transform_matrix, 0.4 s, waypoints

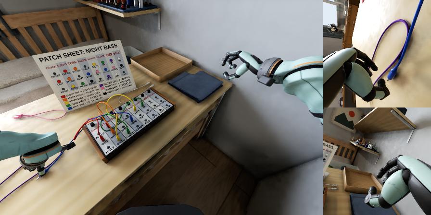R 545 -239 1097, 44 52 -73, 84 6 55, 13, tips 14 22 91, 14 57 91, 5 37 62. L 309 442 833, -43 20 -88, -44 -90 0, 12, tips 14 -22 91, 14 -57 91, 6 -37 62. Base. Head -3 38. Camera 171 -4 1320, 67 -4 -74, -5 -100 1
right matrix: -0.326 0.835 0.444 0.545 0.852 0.055 0.521 -0.239 0.410 0.547 -0.729 1.097; gripper: 0.013; thumb: 0.014 0.022 0.091; index: 0.014 0.057 0.091; middle: 0.005 0.037 0.062
left matrix: 0.790 -0.438 -0.430 0.309 -0.387 -0.899 0.205 0.442 -0.476 0.005 -0.879 0.833; gripper: 0.012; thumb: 0.014 -0.022 0.091; index: 0.014 -0.057 0.091; middle: 0.006 -0.037 0.062
base: 0.000 0.000 0.000
head: -0.047 0.655

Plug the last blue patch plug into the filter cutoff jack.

right matrix: -0.325 0.836 0.443 0.545 0.851 0.055 0.521 -0.239 0.411 0.547 -0.729 1.097; thumb: 0.014 0.022 0.090
left matrix: 0.759 -0.494 -0.424 0.308 -0.429 -0.870 0.245 0.437 -0.490 -0.004 -0.872 0.824; index: 0.014 -0.058 0.092; middle: 0.006 -0.036 0.062
head: -0.045 0.655
